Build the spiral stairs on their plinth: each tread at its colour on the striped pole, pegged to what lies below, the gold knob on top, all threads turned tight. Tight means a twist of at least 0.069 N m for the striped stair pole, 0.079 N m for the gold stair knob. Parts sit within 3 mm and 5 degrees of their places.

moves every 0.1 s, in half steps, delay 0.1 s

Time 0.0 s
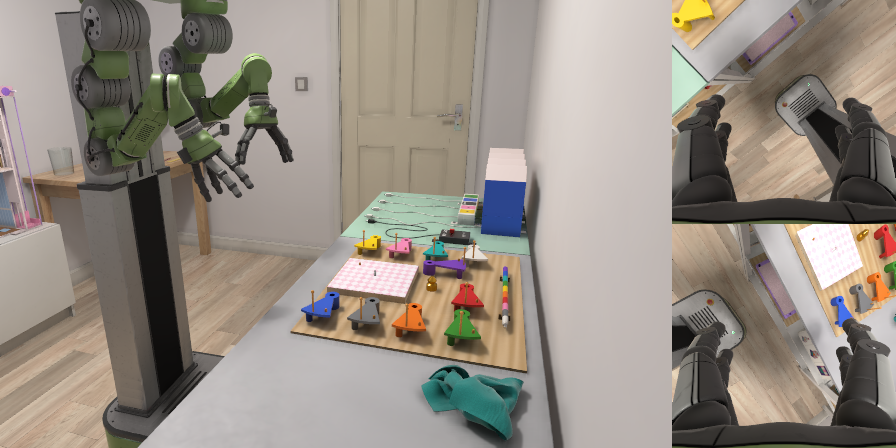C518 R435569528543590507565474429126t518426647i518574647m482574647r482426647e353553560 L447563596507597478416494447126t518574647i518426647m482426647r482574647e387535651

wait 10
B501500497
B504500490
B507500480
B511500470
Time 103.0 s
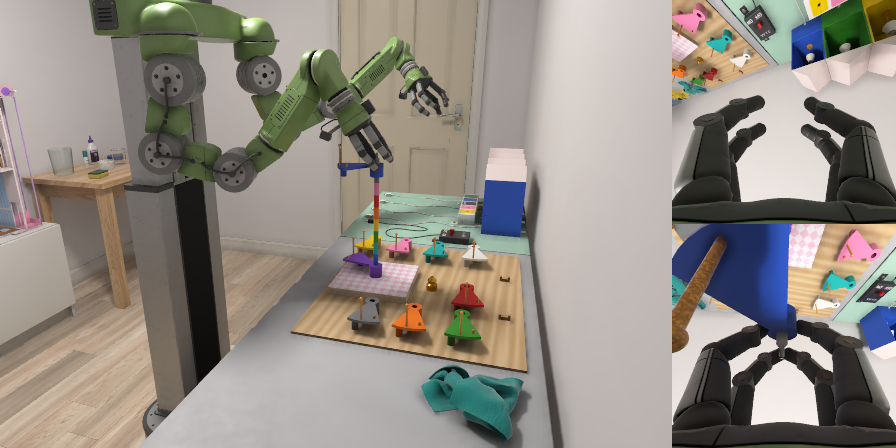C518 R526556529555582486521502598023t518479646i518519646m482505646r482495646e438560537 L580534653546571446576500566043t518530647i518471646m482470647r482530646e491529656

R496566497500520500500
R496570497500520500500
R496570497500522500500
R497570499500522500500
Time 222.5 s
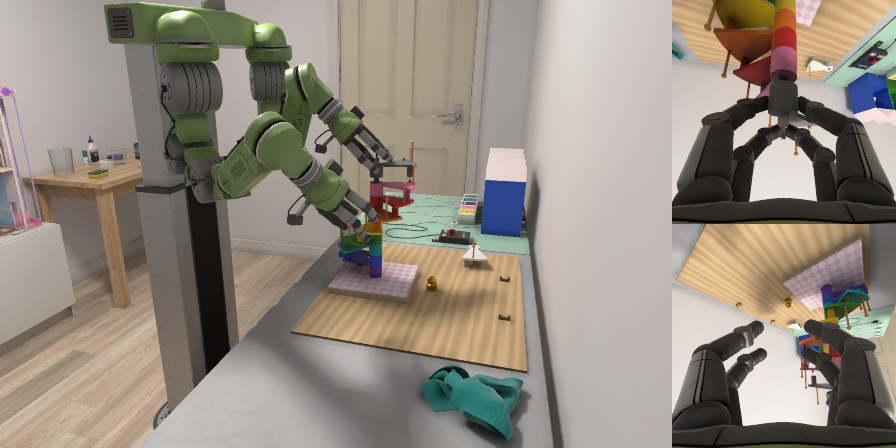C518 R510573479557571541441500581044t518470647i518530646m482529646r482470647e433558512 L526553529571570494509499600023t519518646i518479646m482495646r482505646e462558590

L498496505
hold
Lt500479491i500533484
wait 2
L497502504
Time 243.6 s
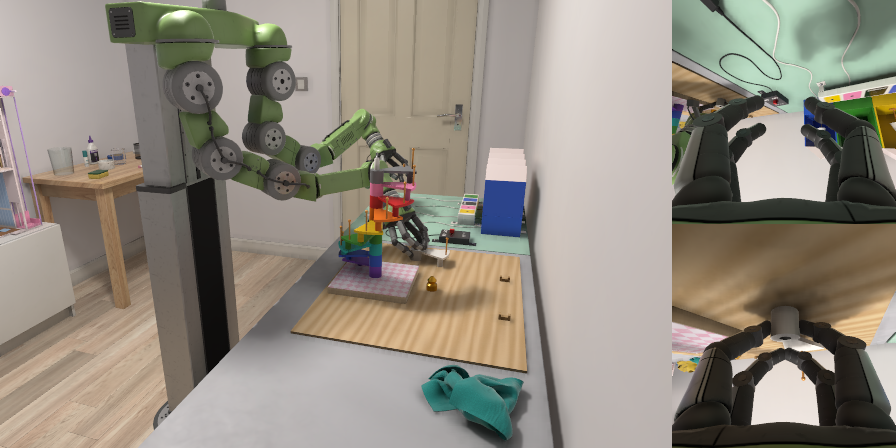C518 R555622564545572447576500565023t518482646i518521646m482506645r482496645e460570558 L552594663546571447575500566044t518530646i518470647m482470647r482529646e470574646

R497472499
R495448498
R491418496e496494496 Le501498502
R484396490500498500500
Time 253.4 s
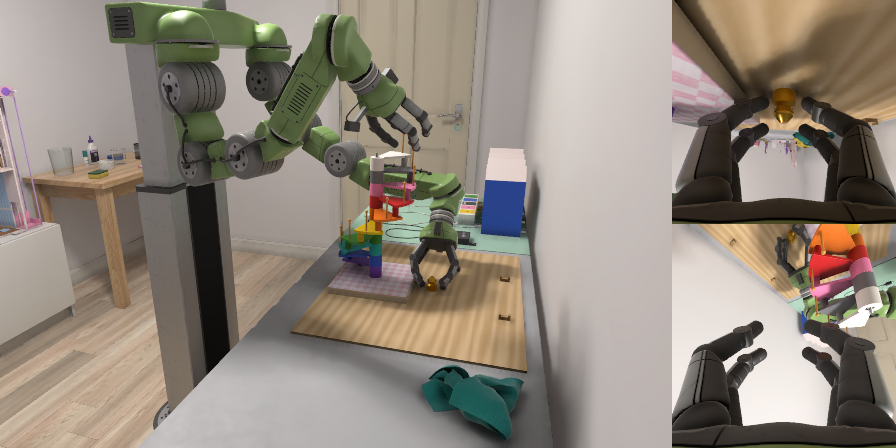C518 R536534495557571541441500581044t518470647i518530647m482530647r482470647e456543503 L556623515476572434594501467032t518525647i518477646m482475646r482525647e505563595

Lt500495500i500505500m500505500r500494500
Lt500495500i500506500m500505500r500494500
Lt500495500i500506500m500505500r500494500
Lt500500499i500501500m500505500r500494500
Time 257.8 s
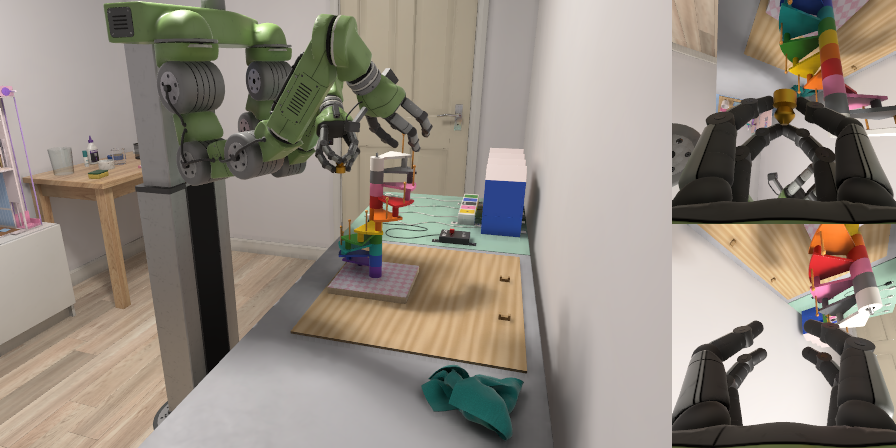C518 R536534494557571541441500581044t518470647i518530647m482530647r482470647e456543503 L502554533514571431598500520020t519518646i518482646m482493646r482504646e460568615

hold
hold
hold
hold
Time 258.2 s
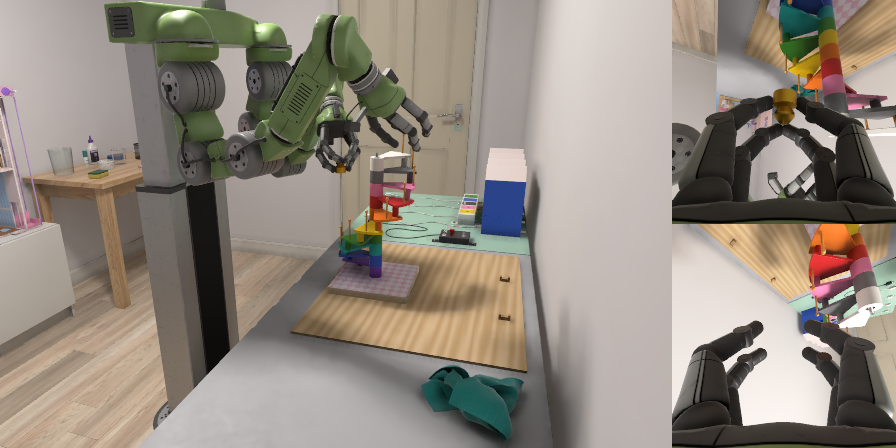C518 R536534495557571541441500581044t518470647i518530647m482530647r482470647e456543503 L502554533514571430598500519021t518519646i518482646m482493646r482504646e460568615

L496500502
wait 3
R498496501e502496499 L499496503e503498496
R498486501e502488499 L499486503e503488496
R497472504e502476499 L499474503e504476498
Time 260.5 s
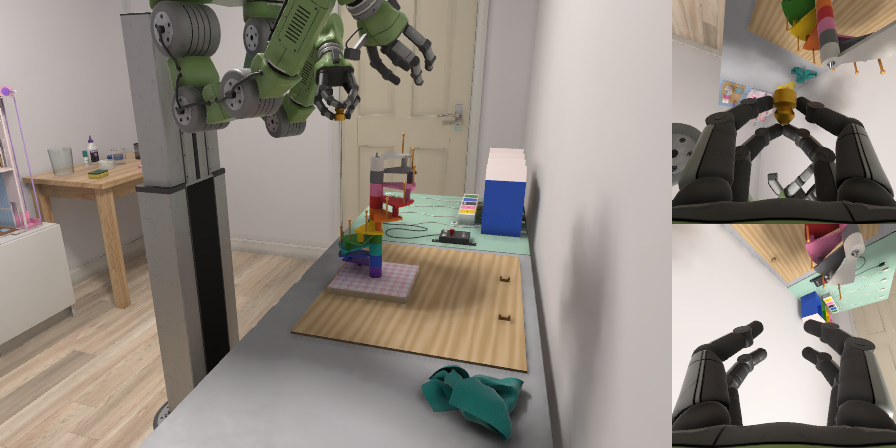C518 R536501494557571541441500581044t518470647i518530647m482530647r482470647e457509503 L502521533513571431598500519021t518519646i518482646m482493646r482504646e461535614

R498470501e500470500 L499470503e500468500
R498480501e498476501 L499478503e497474504
Re499490503 Le497486504
R497496504
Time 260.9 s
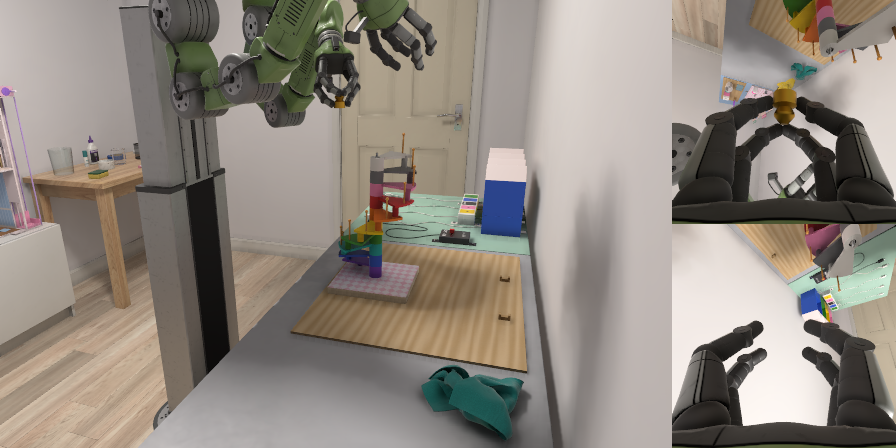C518 R536496494557571542441500581044t518470647i518530647m482530647r482470647e456504503 L502516533513571431598500519021t518519646i518482646m482493646r482504646e461530615

hold
hold
hold
R496524500t500504500i500496500m500496500r500504500 L526522494500498500500
R490554498502498499500t500505500i500495500m500495500r500505500 L558548482500496500500
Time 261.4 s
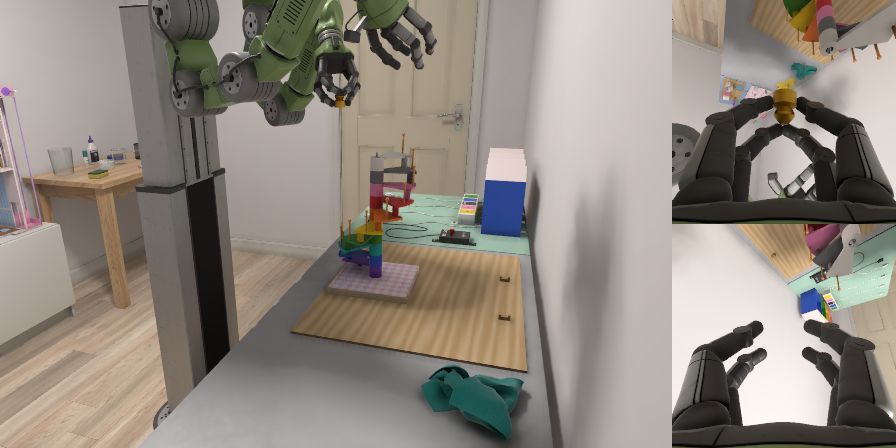C518 R536496494557571541441501581044t518470647i518530647m482530647r482470647e456506503 L503516533513571431598500519021t518519646i518482646m482493646r482504646e461530614

R489580496502494499500t500505500i500495500m500495500r500505500 L580564472500496500500t500494498i499510496m500509496r500492496
R488596495502492499500t500501500i500499500m500498500r500501500 L585572469t500492498i499512496m500511495r500490495
R486608494501490497500t500506499i500491498m500491498r500509498 L568574480499500498500t500491497i499514495m500513494r500488494
R481612494501490497500t500502500i500498500m500498500r500502500 L543566492499504498500t500489496i499515494m500515493r500486493
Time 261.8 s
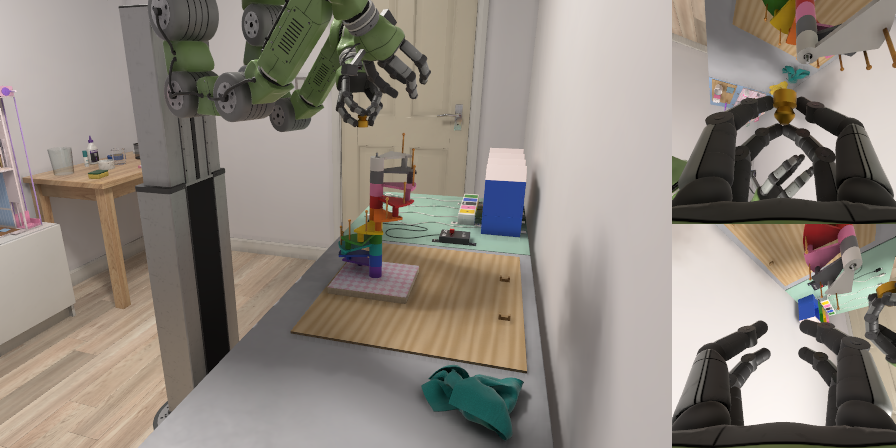C518 R534515493556570545438500578035t518475647i518525646m482525647r482475647e451520505 L519531527514571431598501521020t518519646i518482646m482493646r482504646e467535611

R476612496501488497500t500504499i500494499m500494499r500506499 L518538500t500488495i499517493m500516491r500484491
R474612497502488499500t500499501i500502501m500502501r500498501 L502510504t500487495i499519492m500518491r500482490
R474614497504488498500 Lt500489496i499516494m500515493r500485492
R471614496503488496500 Lt500494498i499510497m500509496r500491496
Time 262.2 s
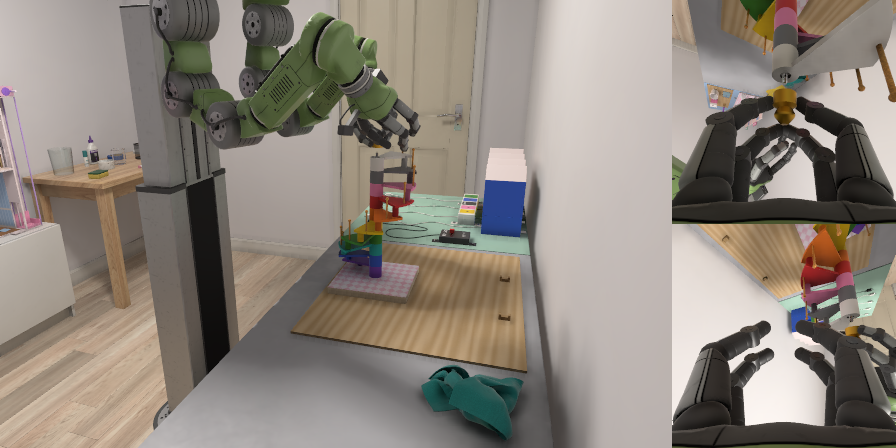C518 R529540492553568551431500572028t518478646i518521646m482521646r482479646e444532508 L523538526513571431598500519019t518518646i518483646m482494646r482504646e467537612

R467612496501488497500 Lt500495499i499508498m500507497r500493497
R463610498502488499500 Li499508498
R458610501504488498500 Li499508497
R453606505503490496500 Li499508497
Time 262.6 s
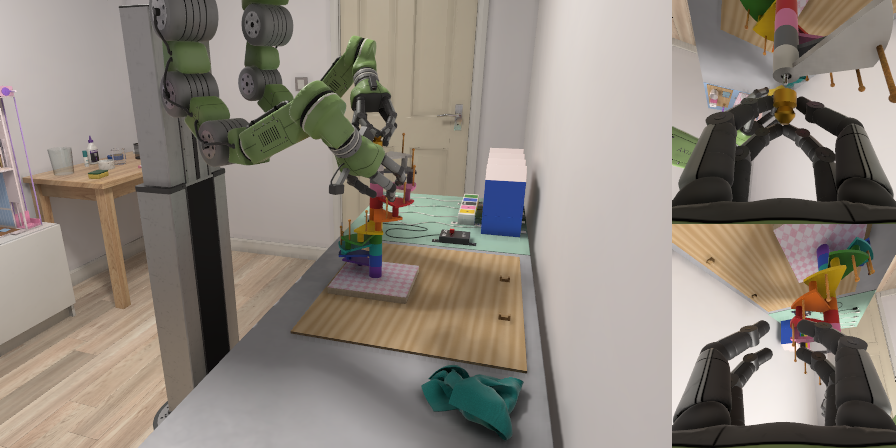C518 R522565491549566557424500566030t518477647i518523647m482523647r482477647e439540511 L523538526513571431598500519021t518519647i518482646m482493646r482505646e467537612

R452606511501492497500
R451606513502492499500
R455604518502494499500
R460604522501494497500
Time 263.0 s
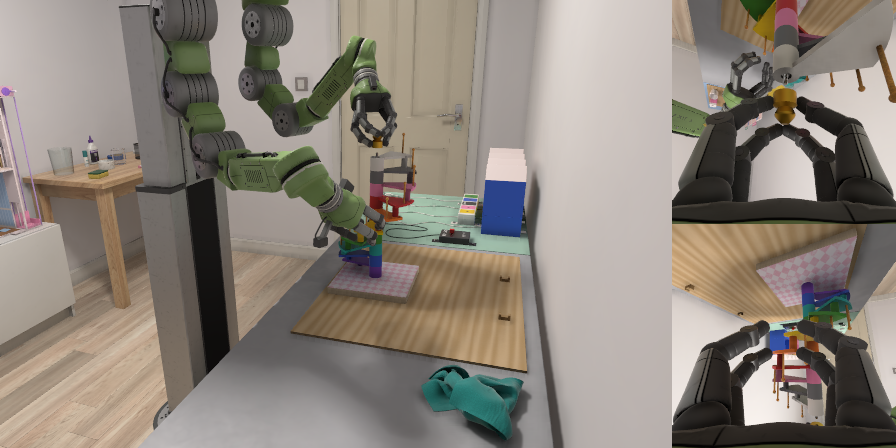C518 R512589493546563562420499560030t518477647i518523647m482523647r482477647e433547514 L523538526513571431598500519020t518519647i518482646m482493646r482505646e467537612

R464606531
R474600542500496500500
R493574553500496500500
R513546558499496498500
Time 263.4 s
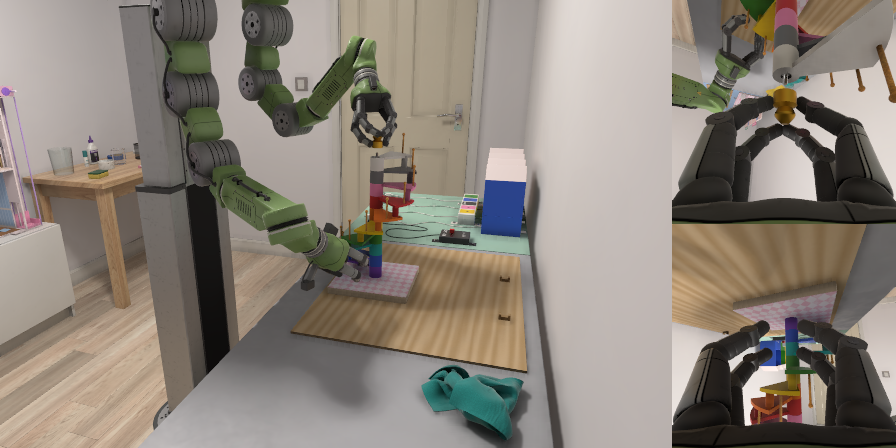C518 R505611500545562565418499557030t518477647i518523647m482523647r482477647e431551518 L523538526513571431598500519020t518519647i518482646m482493646r482505646e467537612

R528522560
R532508556500500500500
R526502543
R519498529
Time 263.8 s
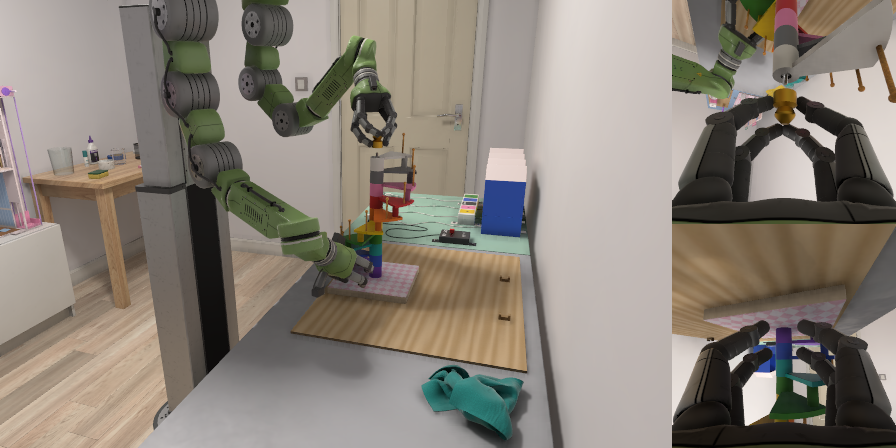C518 R511616512544562565417500556030t518477647i518523647m482523647r482477647e431552522 L523538526513571431598500519020t518519647i518482646m482493646r482505646e467537612

R508498516
hold
hold
hold
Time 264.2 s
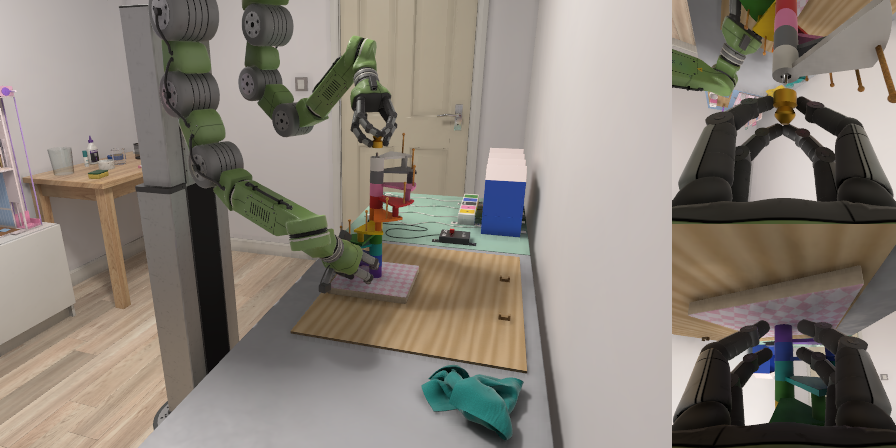C518 R513616515544562565417500556030t518477647i518523647m482523647r482477647e431552523 L523538526513571431598500519020t518519647i518482646m482493646r482505646e467537612

hold
R500500500
R500506500
R500510500
R500510500
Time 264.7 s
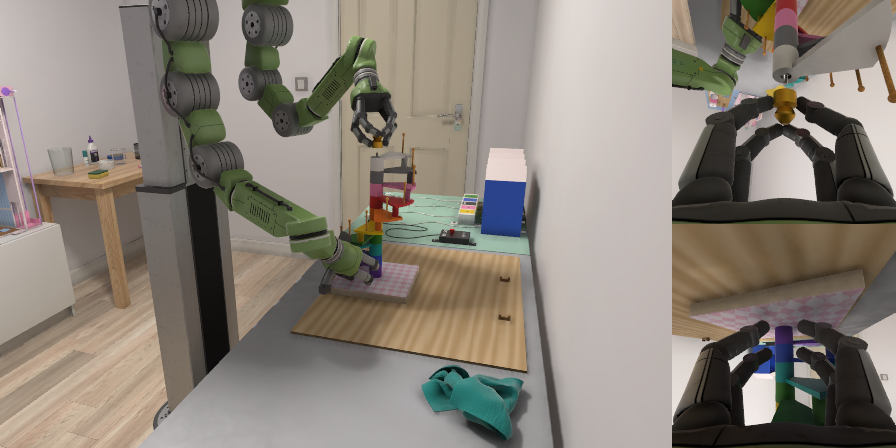C518 R513617515544562565417500556030t518477647i518523647m482523647r482477647e431552522 L523538526513571431598500519020t518519647i518482646m482493646r482505646e467537612

R499508498
R498506501499498498500
R498504501
R498502501500500500500
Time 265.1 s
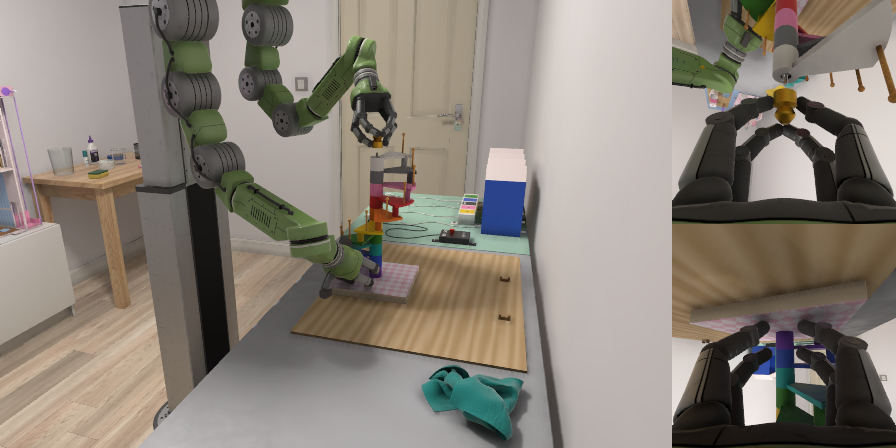C518 R513619515544561566417500555030t518477647i518523646m482523647r482477647e432552521 L523538526513571431598500519020t518519647i518482646m482493646r482505646e467537612

Rt500500499
hold
hold
L500510500496500502500
R499506503 L499518498494500501500
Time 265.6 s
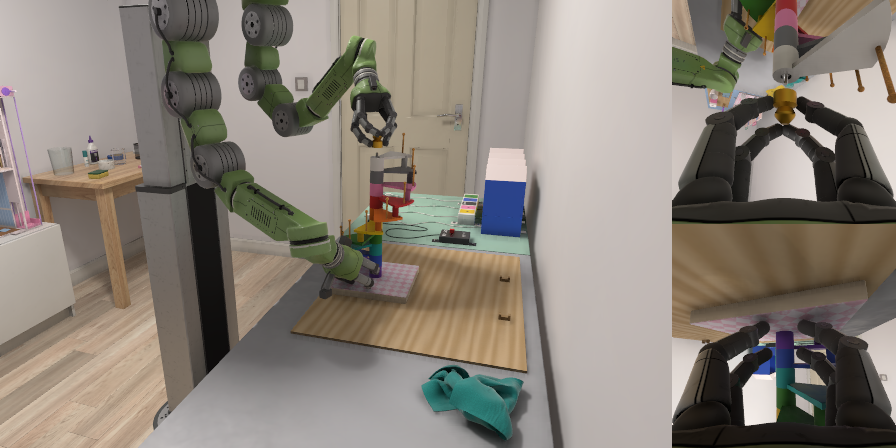C518 R513619515544561566417500556030t518477646i518523646m482523647r482477647e432552521 L523538526513571430598500519020t518519647i518482646m482493646r482505646e467538612

R499510503 L499512498494500501500
R496512502
Rt500500501i500499501 L501500502t500493498i499507498
hold
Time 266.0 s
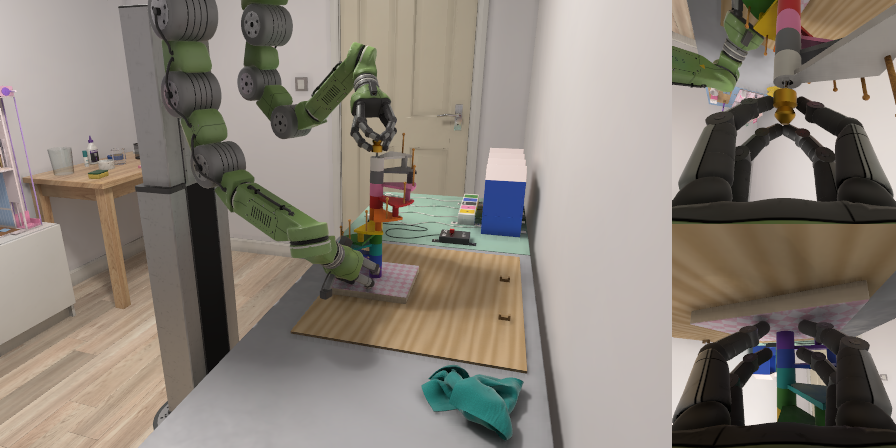C518 R514619514544561566417500556031t518477646i518524646m482523647r482477647e433552520 L523540526513568428598502519020t518519647i518482646m482493646r482505646e466539613

R497514504
Ri500498501
R496514504 L501498497
R496512504t501498500i500497501 L503500496
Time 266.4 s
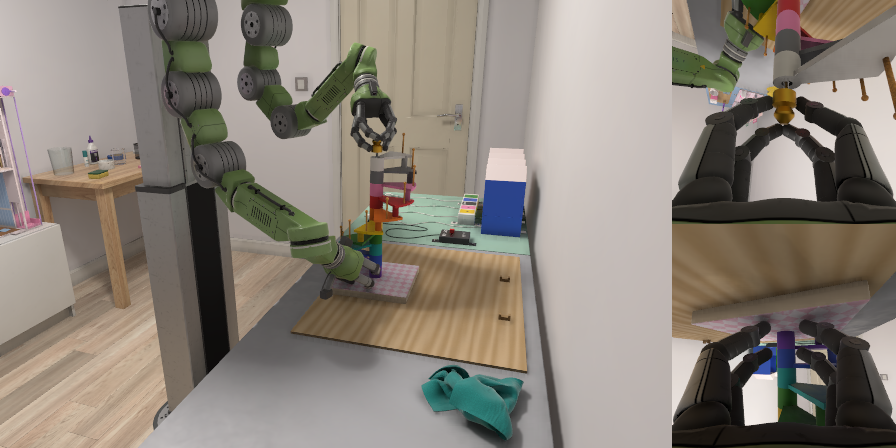C518 R514619514544561566417500556031t518478647i518525646m482523647r482477647e433552520 L523541526513568428598502519020t518518647i518482646m482493646r482505646e466539613

L503500496
Ri500497501
R496510504
hold
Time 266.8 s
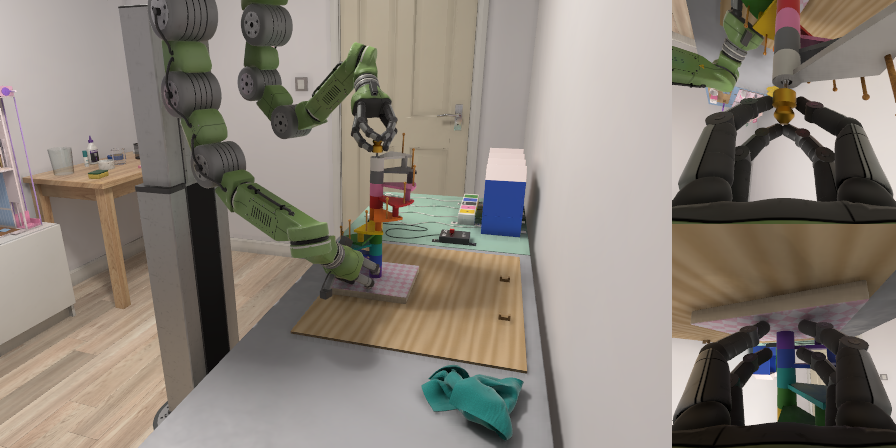C518 R514619514544561566417500556031t518477646i518524647m482523647r482477647e433552520 L524541525513568428598502519020t518518647i518482646m482493646r482505646e467539613

hold
L501502502
L501504502
L501506502
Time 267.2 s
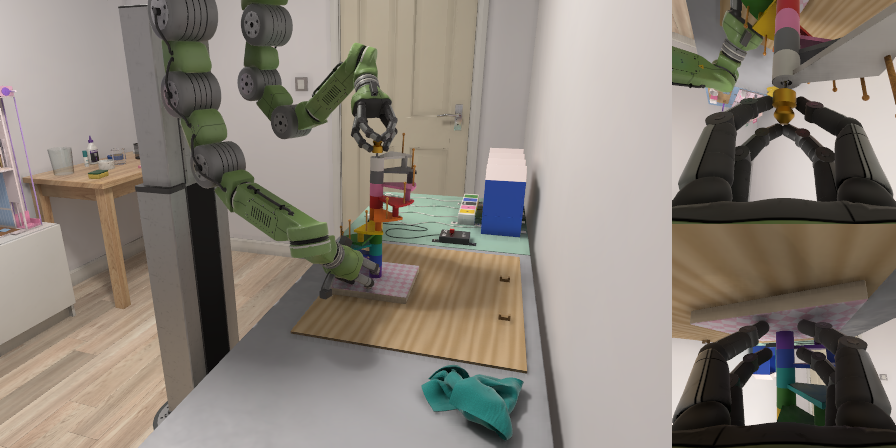C518 R513619514544561566417500556031t519476646i518523647m482523647r482477647e433552521 L524541525513568428598502519020t518518647i518482646m482493646r482505646e466539613

Rt500500501 L500508500
R497512504 L502510499t500495498i499509498
L502510499t501493497i499511496m500510495r500491495
R497512504 L501510502t501492497i499513496m500512495r500489495
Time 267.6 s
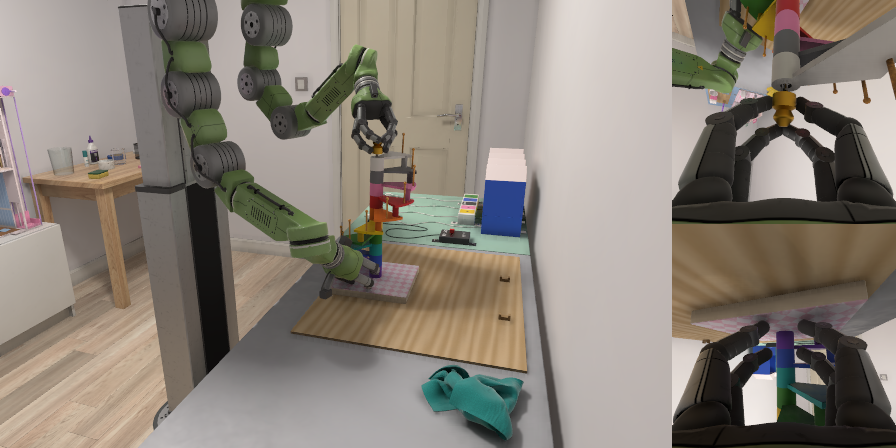C518 R513619514544561566417500556030t518477647i518523647m482523647r482477647e433552520 L524542525513568428598502519019t518517646i518482646m482493646r482505646e466539613

Ri500497500 L501510502t501491496i499514494m500514493r500487493
Lt500496498i499507498m500507497r500493497
Rt501500500 L500500500i499507498
Li499507498
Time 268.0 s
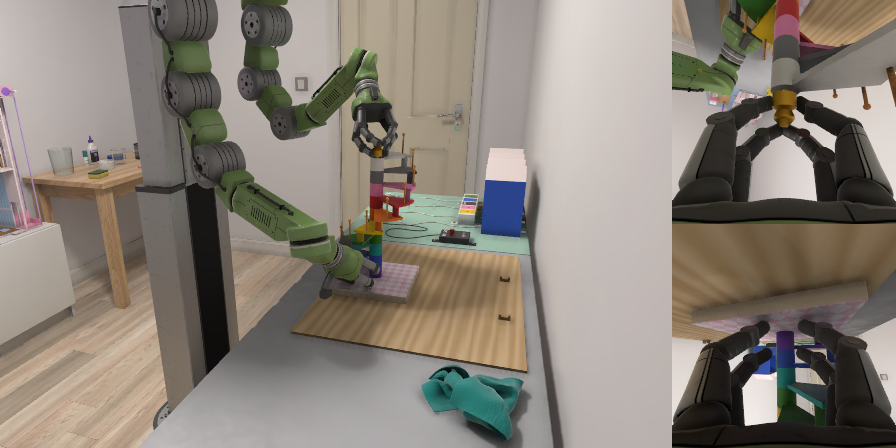C518 R513619514544561566417500556030t518477647i518523647m482523647r482477647e433552521 L524543525513568428598502519018t519517646i518483646m482493646r482505646e466540613

Li499507498
hold
hold
Rt501500499 L501500502
hold
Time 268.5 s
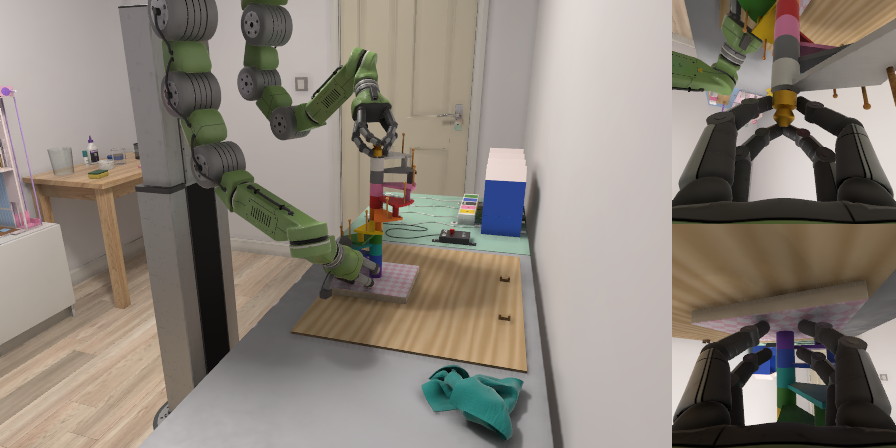C518 R513619514544561566417500556030t518477647i518523647m482523647r482477647e433552521 L524543525513568428598502519019t519517646i518483646m482493646r482505646e466540614

hold
hold
Ri500497500 Lt500496499i500506498m500506497r500494497
Lt500499500i500502499m500502499r500498499
Lt500501500i500499500m500499500r500501500
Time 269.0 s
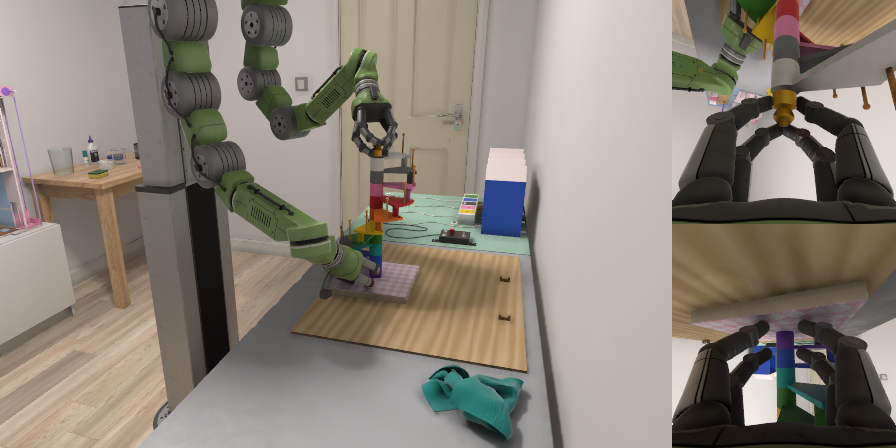C518 R513619514544561566417500556031t519477646i518523647m482523647r482477647e433552520 L524543525513568428598502519019t519517646i518483646m482493646r482505646e466540614

Rt500500501 Lt500501500i500499500m500499500r500501500
Lt500502500i500498500m500498500r500502500
Lt500503500i500498500m500498500r500502500
Ri500496499 Lt500505500i500495500m500494500r500506500
Lt500508500i500493500m500485500r500515500
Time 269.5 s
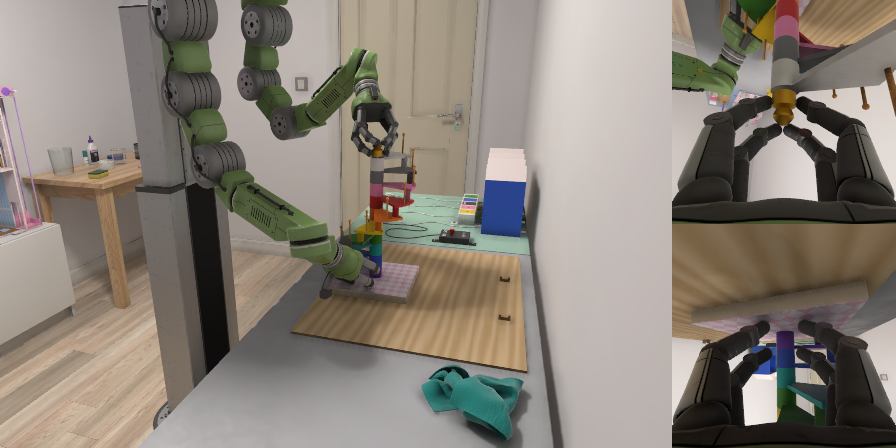C518 R513619514544561566417500556030t518477647i518523647m482523647r482477647e433552521 L524543526513568428598502519027t519522646i518479647m482489646r482508646e466540614

Lt500505500i500495500r500516500
Lt500501500i500498500
L502500499502500499500r500507501
L501498497514500502500
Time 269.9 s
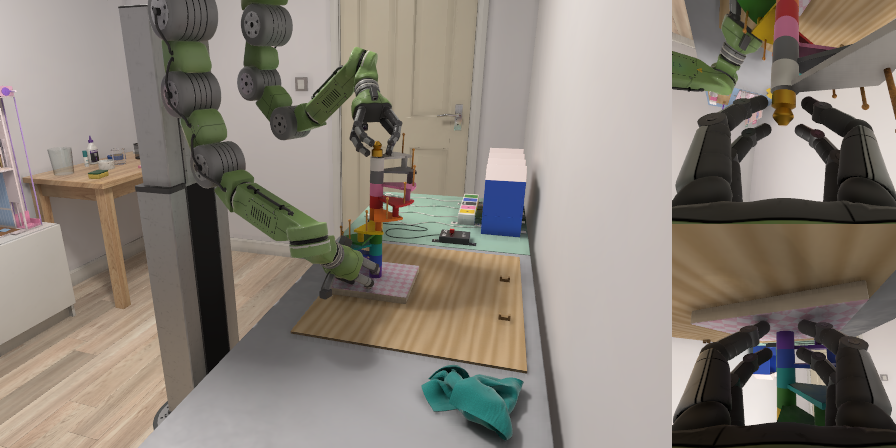C518 R513619514544561565417500556030t518477647i518524646m482523647r482477647e432552521 L524543526513569429598501519035t519526646i518474647m482476646r482523646e466540613

L499498494531500505500
Ri500496500 L500498491545500509500
L502498490552500510500m500499501
L504498489556500510500
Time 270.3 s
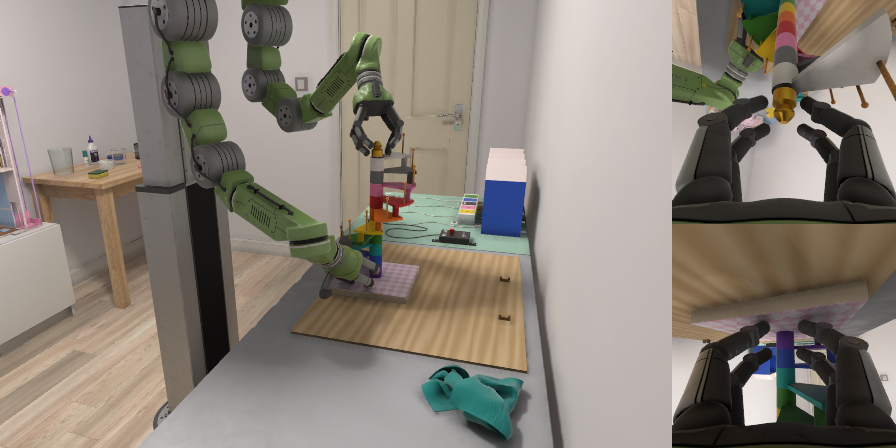C518 R513619514544561565417500556030t518477647i518523646m482523647r482477647e432552521 L524544525508587452598501519035t519525646i518474647m482475646r482525647e474529602

Ri500495500 L503500492556500510500
L502500495551500508500
Rt500499500 L500504496541500506500
Re500500500 L499508498534498505500e512440461
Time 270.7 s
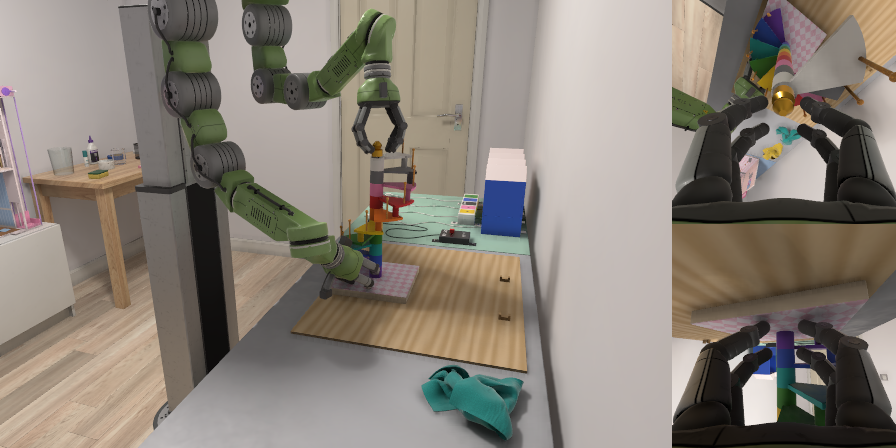C518 R513619514544561566417500556030t518477647i518523646m482523647r482477647e432552521 L524544524503599487598500520035t519525646i518474647m482475647r482525647e480513588

L500512500527498505500e511450468
L500508500517500503500e508472480
Le503492492
hold
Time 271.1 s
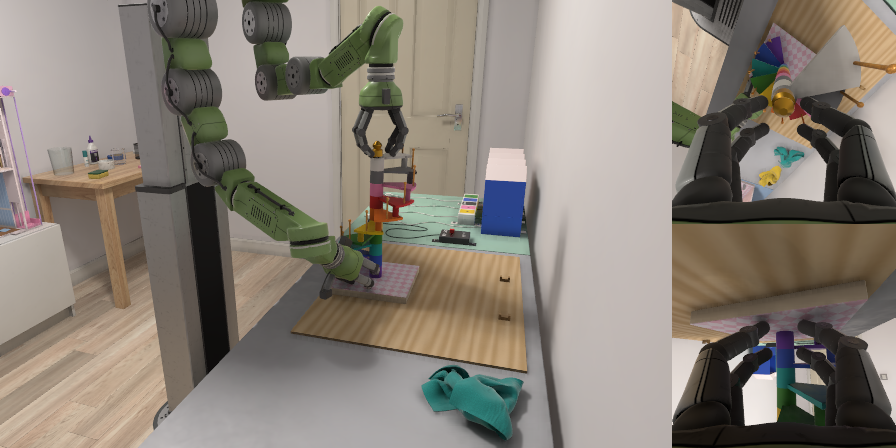C518 R513619514544561566417499556030t518477647i518523646m482523647r482477647e433551520 L524546524500600501598500520035t519525646i518474647m482475647r482525647e481506583

hold
Rt501500500
Re498504501 L498500501t500498501i500503500m500504500r500496500e497492504
Lt500496501i500505500m500506500r500494500
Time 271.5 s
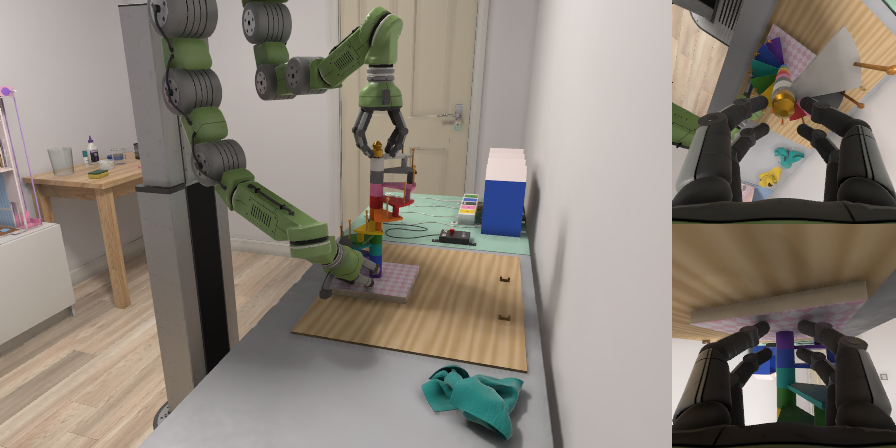C518 R513619514544561566417500556030t518477646i518523646m482523647r482477647e433551520 L524546524500600500598500520034t519525646i518475647m482475647r482524647e481505584

Lt500495500i500505500m500506500
R497510504 Lt500494500i500505500m500506500r500494500
Lt500494500i500505500m500506500r500494500
Lt500499500i500505500m500506500r500494500
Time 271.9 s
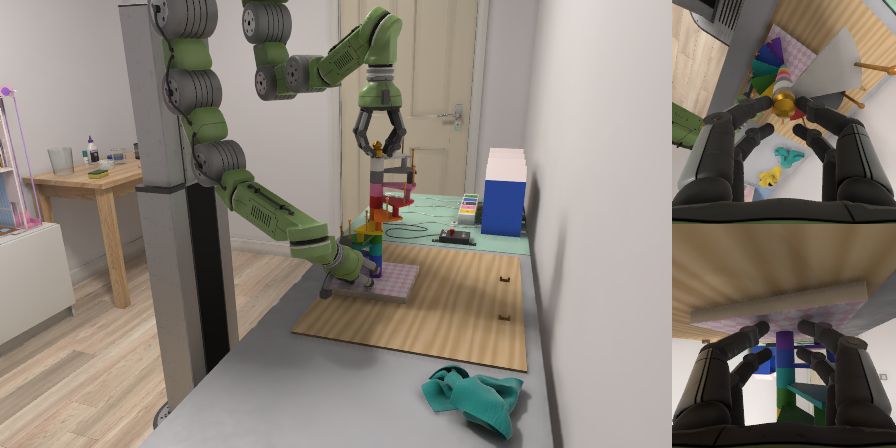C518 R513619514544561566417500556030t518477646i518523646m482523647r482477647e433551520 L524546524500600500598500520023t519519647i518480647m482482647r482517647e481505584

Li500500499m500506500r500494500
Li500500499m500506499r500494499
Lm500506499r500494499
L500500500m500506500r500494500
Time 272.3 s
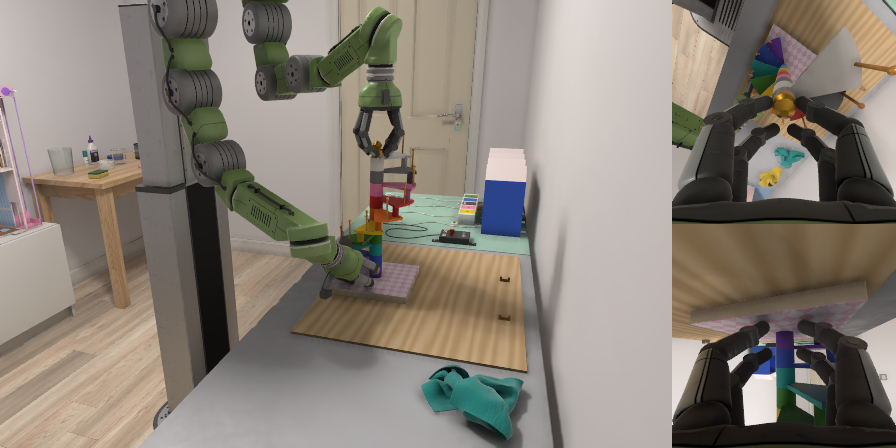C518 R513619514544561566417500556030t518477646i518523646m482523647r482477647e433551520 L524546524500600500598500520024t519520647i518480647m482489647r482510647e481505584

Lm500505500r500495500
Lm500505500r500495500
Lt500495498i500506498m500505497r500495497
Lt500488496i500515495m500514493r500486493
Ri500496500 Lt500482493i500524490m500521487r500479487
Lt500482493i500524490m500522487r500478487
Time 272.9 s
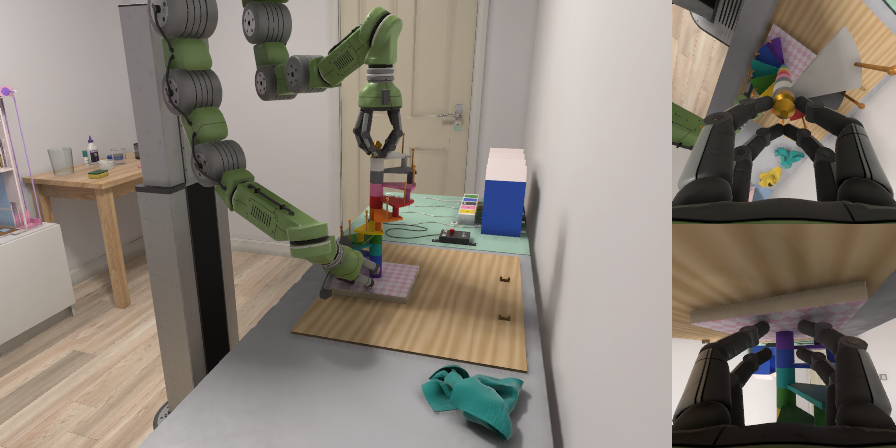C518 R513619514544561566417500556030t518477646i518523646m482523647r482477647e433551520 L524546524500600501598500520020t519518646i518481646m482494646r482505646e481505584

L498500501500508500500m500522487r500478487
Re498504501 L493500499500546500500t500485494i500520492m500518490r500482490e495492503
L487498500500586500500t500491497i500513496m500511495r500489495e490488507
Re500500500 L481498503500606500500i500512496m500510495r500490495e488492508
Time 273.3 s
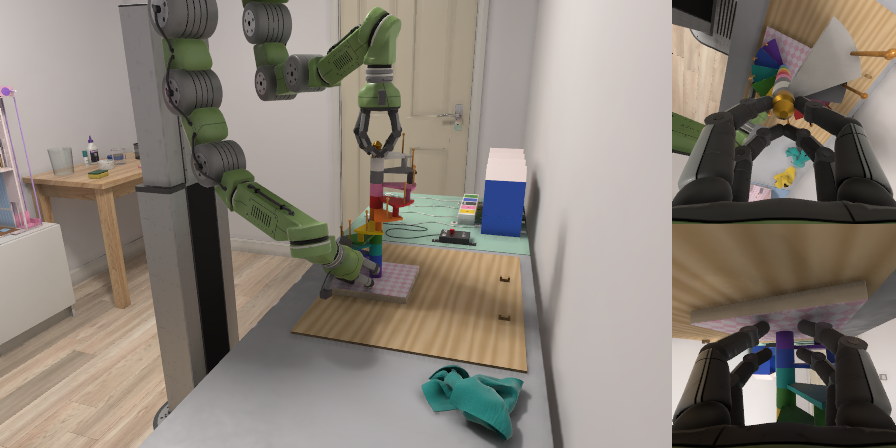C518 R513619514544561566417500556030t518477646i518523646m482523647r482477647e433551520 L523546524500600501599500487020t519517646i518481646m482494645r482505646e480504585

L483500506500608500500t499490496i500515495m500513494r500487494e489498510
L485500510501608502500t499487495i500517493m500516492r500485492e489502510
Re498502501 L487500513501610502500t500486494i500520492m500518491r500482491e490500512
Rt501500501 L489500514500610500500t500484493i500522491m500520489r500480489e491502513
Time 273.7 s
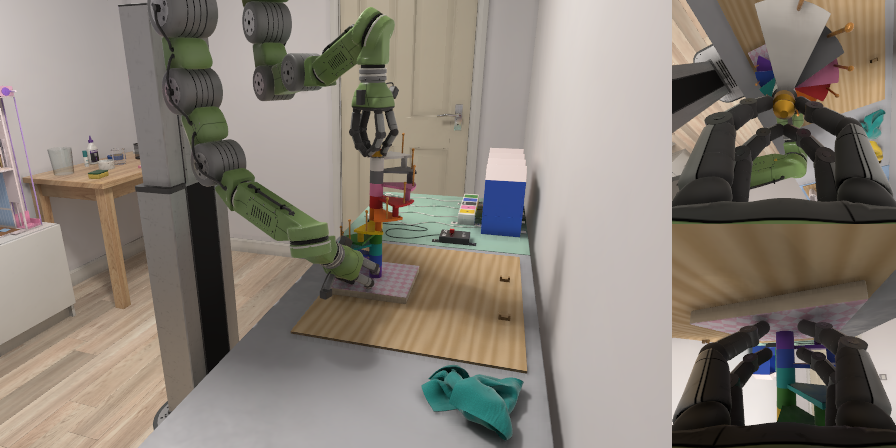C518 R513619514544561566417500556030t518477646i518523647m482523647r482477647e433551520 L519546526500600500558500419020t518518647i518482646m482494646r482505646e477504587

L493500517500610500500t500482493i500524490m500522488r500478488
L495500518501610502500
Ri500495500 L499500516501602502500t500487495i500518493m500517491r500483491
L501500511500564500500t500495498i500506498m500506497r500494497
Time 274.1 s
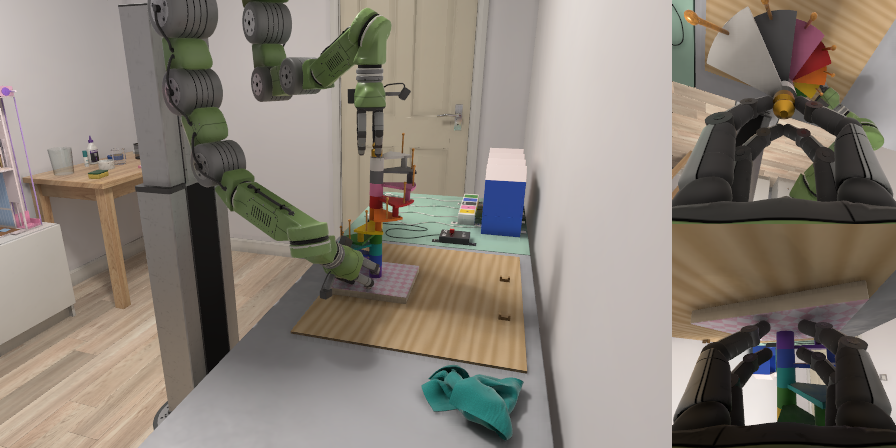C518 R514619514544561566417500556030t518478647i518524647m482523647r482477647e433551520 L519546529500600500482500402020t519517647i518482646m482495645r482505646e477507589

Rt501499500 L500500504500522500500t500501500i500499500m500499500r500501500
Lt500501500i500499500m500499500r500501500
Lt500502500i500499500m500498500r500502500
Lt500502500i500498500m500498500r500502500
Lt500506500i500495500m500493500r500507500
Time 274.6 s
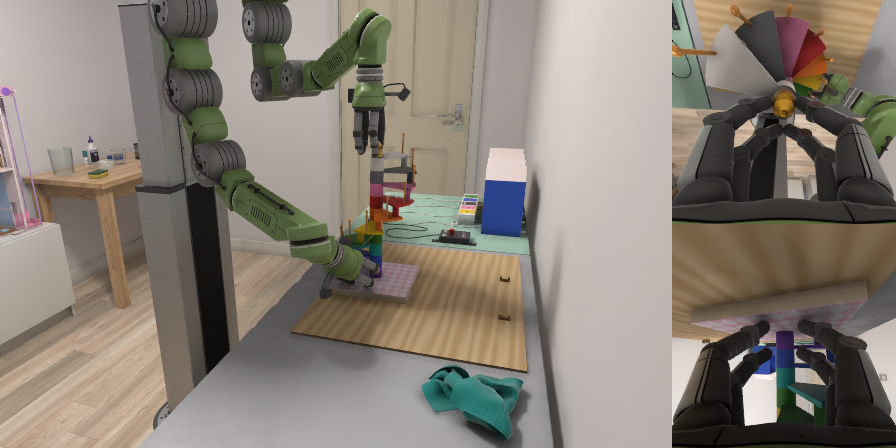C518 R513619514544561566417500556030t519477647i518523647m482523647r482477647e433551520 L519546530500600500472500404025t519520647i518479646m482492646r482507646e477508589

Lt500508500i500491500m500484501r500516501
Lt500505500i500494500r500515501
Lt500500499i500498500r500511500
Rt501500499i500495499 L500498500500492500500t500498500i500502500m500495500
